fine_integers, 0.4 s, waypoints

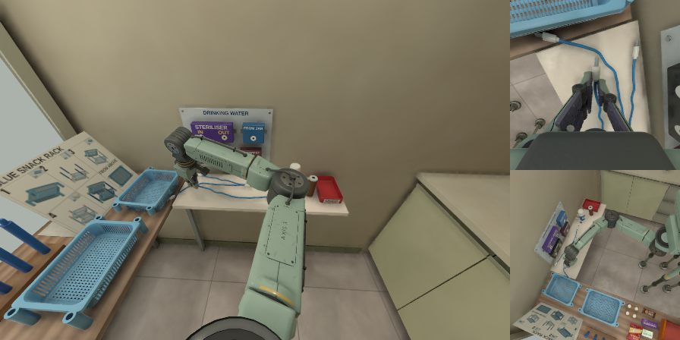R 843 73 62, 29 2 -96, 77 -60 22, 8. Base. Head -16 38. Camera 239 -24 562, 76 -22 -61, -28 -96 0
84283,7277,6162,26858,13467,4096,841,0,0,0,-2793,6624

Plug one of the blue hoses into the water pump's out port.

84808,6429,7605,28169,9453,6318,0,0,-16,-1,-2787,6625
